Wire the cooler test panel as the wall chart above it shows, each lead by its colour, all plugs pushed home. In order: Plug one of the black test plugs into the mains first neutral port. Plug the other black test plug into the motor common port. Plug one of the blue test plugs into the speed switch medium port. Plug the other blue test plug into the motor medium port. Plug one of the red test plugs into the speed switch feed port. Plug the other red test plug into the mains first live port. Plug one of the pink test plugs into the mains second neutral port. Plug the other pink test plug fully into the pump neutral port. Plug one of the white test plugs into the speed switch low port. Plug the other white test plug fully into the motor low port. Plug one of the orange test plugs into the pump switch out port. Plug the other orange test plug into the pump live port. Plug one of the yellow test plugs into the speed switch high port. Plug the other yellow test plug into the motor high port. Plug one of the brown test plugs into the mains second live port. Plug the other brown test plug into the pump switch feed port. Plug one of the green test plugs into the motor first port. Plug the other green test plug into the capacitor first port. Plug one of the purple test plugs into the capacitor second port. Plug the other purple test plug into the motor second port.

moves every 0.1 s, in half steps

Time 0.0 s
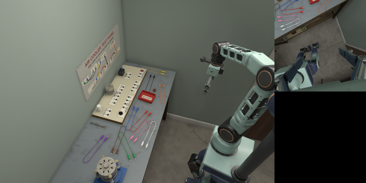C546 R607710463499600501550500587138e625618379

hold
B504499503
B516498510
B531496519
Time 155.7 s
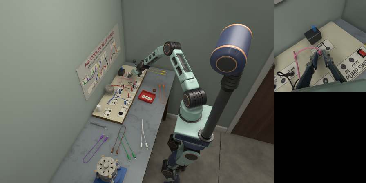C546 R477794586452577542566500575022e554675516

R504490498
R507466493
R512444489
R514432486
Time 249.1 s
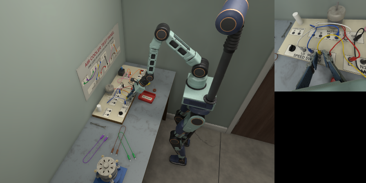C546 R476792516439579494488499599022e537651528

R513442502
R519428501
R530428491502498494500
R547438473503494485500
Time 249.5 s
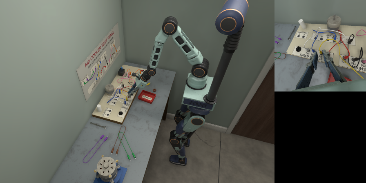C546 R480778516441580494488499599022e549639525

R563450455504488476500
R574466443504484469500
R578478441503484466522
R576484443506484466500
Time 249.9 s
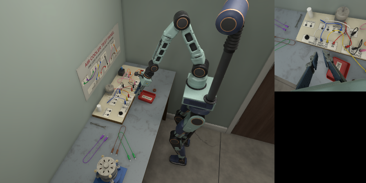C546 R495770505459591491478500598022e564628518

R571486454509484465500
R564490473509484465500
R554494495509486465500
R545500515512486464500
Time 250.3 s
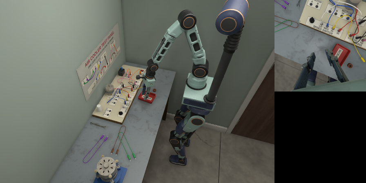C546 R509767499484599495468500595044e569625513

R536506533513486466500
R529510550513488466500
R522512568513488466500
R515514582515488467500
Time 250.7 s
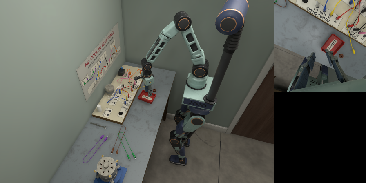C546 R516769509510599504458500591044e561629515

R510518593517490468500
R507520601517490468500
R504522606518490469500
R502522609520490470500
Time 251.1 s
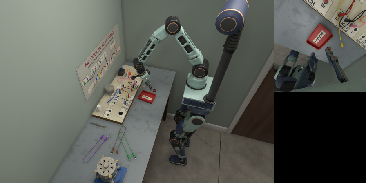C546 R518773531533593517452501588044e549638520

R500522608519490472500
R500522608519488472500
R500524605519488472500
R499530603522490471500
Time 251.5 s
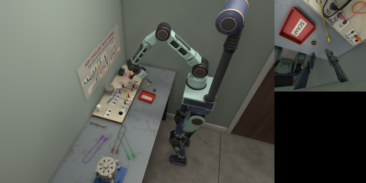C546 R518777554550580532445501584044e536652525

R499544588522490474500
R501564563520490477500e442598505
R500570536515490481500
R499560516511492488500
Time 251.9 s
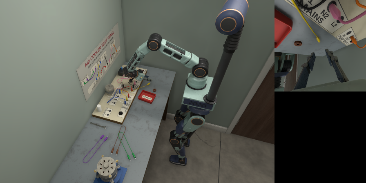C546 R518789569562565545441501580044e524672527

R499540504506496494500
R501518498503498499500
hold
hold
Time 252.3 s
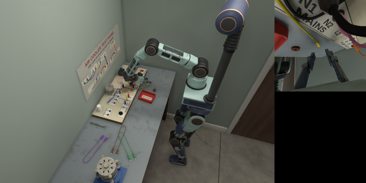C546 R518795569563561548439500579044e521678525

hold
R495512497500498500478
R490524493500496500500
R490528493500494500500
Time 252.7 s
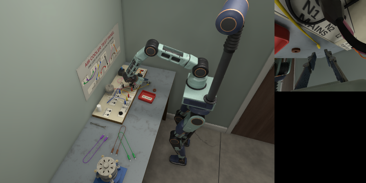C546 R517797569562562549438500578030e520680525

R495528497
R498524499
R500520500
R500512500
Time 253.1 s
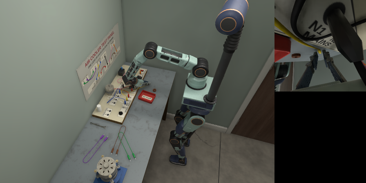C546 R517802568561561550437500577022e519684524

R500504500
hold
R500500500500500500478
hold
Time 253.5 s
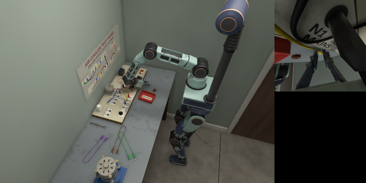C546 R517803568561561550437500577019e519685524

R500500500
hold
hold
hold
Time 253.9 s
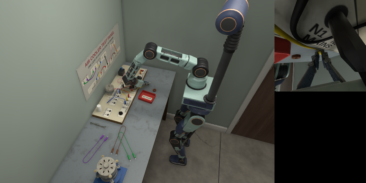C546 R517803568561562550437500577011e519685524

hold
hold
R500474500
R498448499499500502500
R491424492494502508500
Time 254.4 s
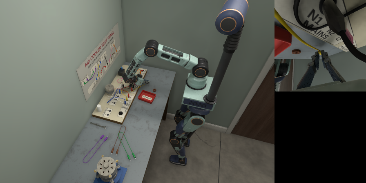C546 R516795568560563549436500577011e520680524

R485414483489504512500
R474418473485506519500
R467428466480508523500
R463438461478508526500
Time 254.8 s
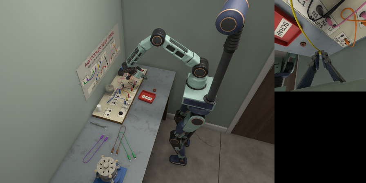C546 R510778562551577538440500580011e530660525

R462442460478508529500
R462444460478510529500
R461448462478510529500
R458458462480512530500
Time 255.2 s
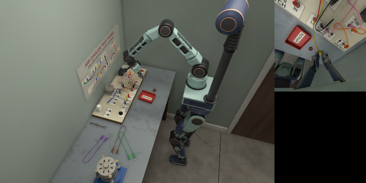C546 R502766553533592522445500584011e542646528

R458464462480514530500
R458470465481516528500
R457476467483518529500
R456486468486520529500
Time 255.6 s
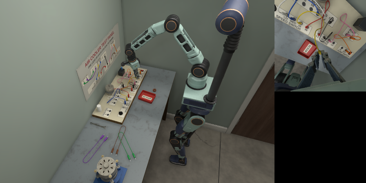C546 R492760545514599507456500590011e551639530

R456494468486520529500
R454502472488522528500
R454506472491524528500
R456512473491526528500
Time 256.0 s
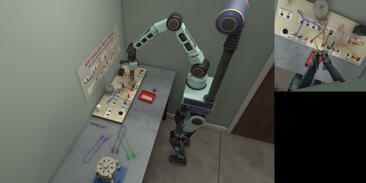C546 R482761539493600499473500596011e555637530

R454514475491526528500
R455514477494526527500
R454514475497526527500
R456514473498526528500
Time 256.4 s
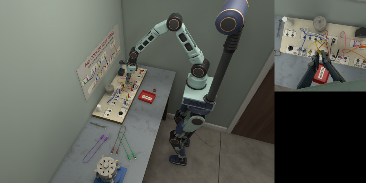C546 R472764534473596498492500600011e554636529

R454514475498526528500
R454514475501526527500
R456518476501526527500
R459528478502526526500
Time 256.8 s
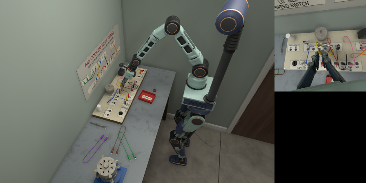C546 R463768528454589505512501599011e550637520

R461542483505524525500
R468560491506520521500
R476574496505516518500
R484568502504512512500
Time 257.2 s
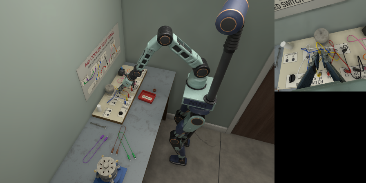C546 R456781526443581515526500597011e538646506

R493550503503506507500
R499526502
R500510500500500500500
R500502500
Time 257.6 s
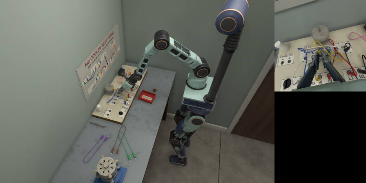C546 R455786527442580516527500596011e533652503

hold
R500502500
R502510497502500504500
R503516495504500508500
R503516495
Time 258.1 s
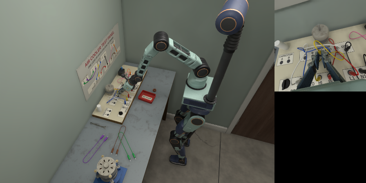C546 R456788526440578517527500596011e532654501

R501512498
R500512500
R499510502
R500508500
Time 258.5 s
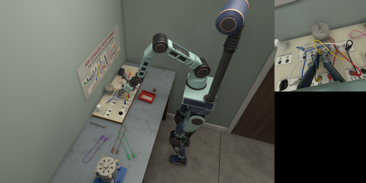C546 R456790526439577518527499596011e531655501

hold
hold
R502514501
R502520501
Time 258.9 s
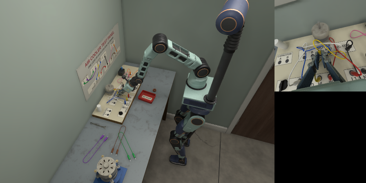C546 R456790526439577518527499596011e531656501

R503524499
R504524501
R507528500
R507532500
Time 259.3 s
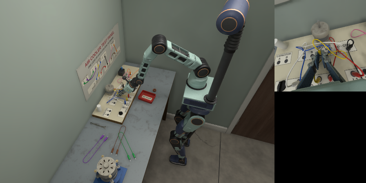C546 R456792526437576518527500596011e529658501

R508534498
R508534498
R507530500
hold
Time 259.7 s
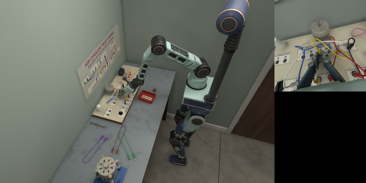C546 R456794526437575518527500596011e528659500

R504522501
hold
hold
R506518502
R504510501
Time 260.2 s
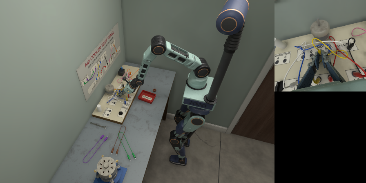C546 R456794526437576518527500596011e528659501

R503502502
R502496501
R502494501
hold
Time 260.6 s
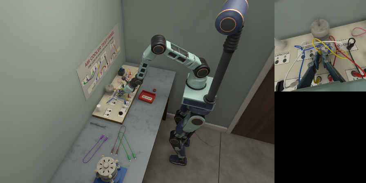C546 R456794526440578518527499596011e529658501

R502494501
hold
hold
R502494501500502500511
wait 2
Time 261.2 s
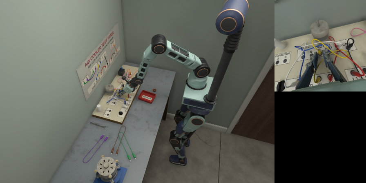C546 R456793526440578518528500596022e529658501

hold
R503488499
R508464498
R512442496
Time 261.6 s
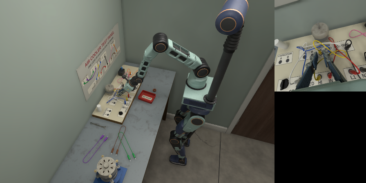C546 R457788526440578518528499596022e532654500

R515430496
R521424497501504496500
R532428499499512490500
R539440499496518485500
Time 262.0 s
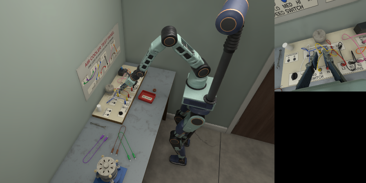C546 R463772525444580521533499594022e543642497

R542458499491524482500
R542470502488530478522
R542474499488530478500
R538474494488530478500
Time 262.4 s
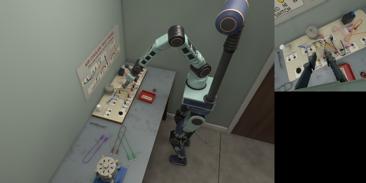C546 R472765525462590522552501586039e552637488

R533480486488528478500
R526488472486528478500
R520494458486528478500
R511498447484526480500
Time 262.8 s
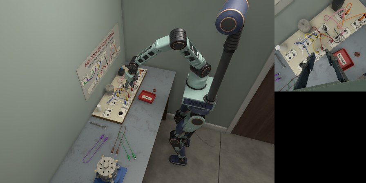C546 R477762518481596518568500573044e553638481

R504502436482526481500
R499508425479526481500
R496512416478526483500
R490516407478526483500
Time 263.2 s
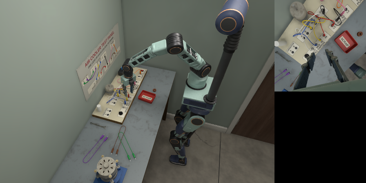C546 R477764500497600505581500558044e549642478

R486518402477524485500
R482522397476522486500
R480522396476522489500
R479522395476524489500
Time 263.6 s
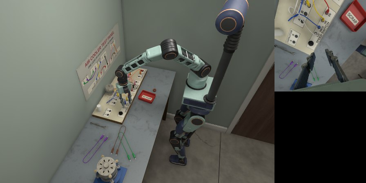C546 R473769478506599487590500543044e542650475

R479522395475524491500
R479522395474524492500
R480522396474522492500
R479522395473522494500
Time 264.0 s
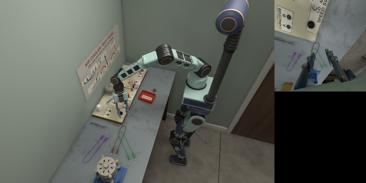C546 R469773454510594468596499527044e536658474

R479522395472524496500
R478520396472524496500e483532493
R478520396473524497500
R477522394474524500500
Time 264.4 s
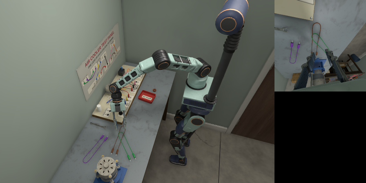C546 R464778432506586449600499510044e531666473

R478522396473524501500
R476524398472524503500
R478528406472524503500
R483536421473524504500
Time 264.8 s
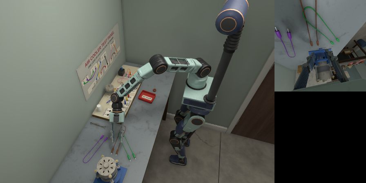C546 R460784410496573432600499493044e528673472

R486546445475524505500e480540508
R492550468478520504500
R495546489482516505500
R497530501491510503500
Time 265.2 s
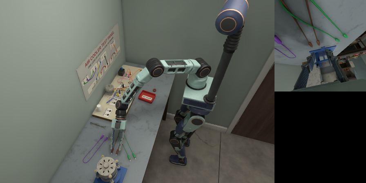C546 R458793404484562423598499480044e523682475

R501514503496504502500
R502504501
hold
hold
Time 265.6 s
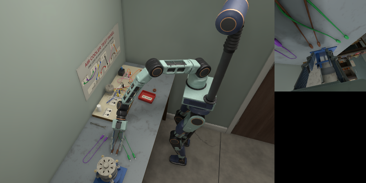C546 R459794404483561423598500479044e522683477

R503512502500500500478
R506526506
R506532506
R504528505502498501500
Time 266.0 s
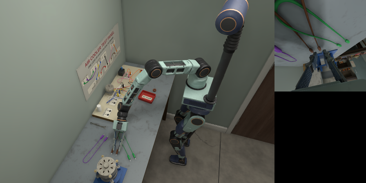C546 R459799405484561423598500479022e521686477

R502524501
R502522501
R500512500
hold
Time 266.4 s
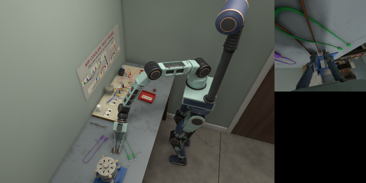C546 R460803405484562423598500480022e521689477

hold
R500500500500500500478
hold
hold
hold
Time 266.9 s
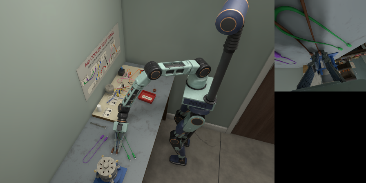C546 R460803405484562423598500480011e521689477

hold
hold
hold
hold
R500478500
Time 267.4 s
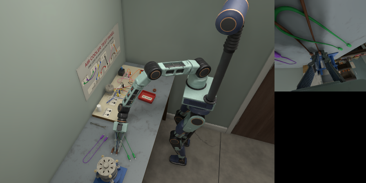C546 R460803405484562423598500480011e521689477

R500452500
R498428499
R498416496498500499500e521438497
R496408492496500499500e523440498
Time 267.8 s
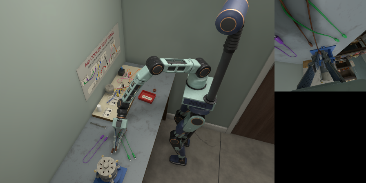C546 R459789405483561423598500479011e524678477

R493404488493498500500e521446504
R489402488493500500500e522448507
R487402487492500502500e523452505
R488402482492500502500
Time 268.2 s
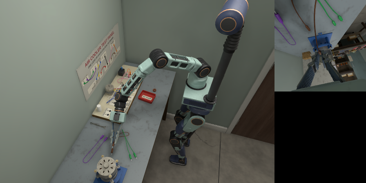C546 R457768402483557420598500479011e529666478

R486402481492500502500
R484402480492498502500
R484402477492498502500
R481402475492500502500
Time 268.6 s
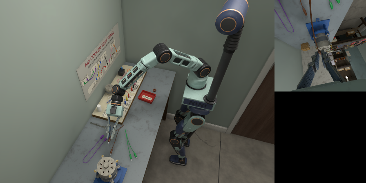C546 R454746398483552416598500480011e533658480

R481400475492500502500
R483398479492500502500
R484396480492500502500e519476496
R486398481492500502500
